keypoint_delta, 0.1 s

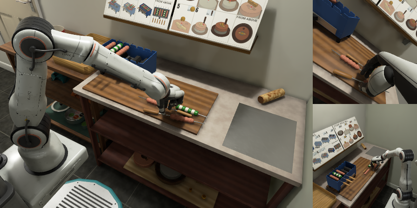R 65 751 810, 3 100 6, 47 -7 88, 24, tips 21 44 176, 34 89 178, 9 89 178, -14 57 94, -30 56 85. Base. Camera 1678, 2 66 75, 100 -3 0

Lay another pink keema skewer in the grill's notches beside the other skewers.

R481495505512501509504498502t500499500i500500500m500500500r500500500l500500499 B500500500
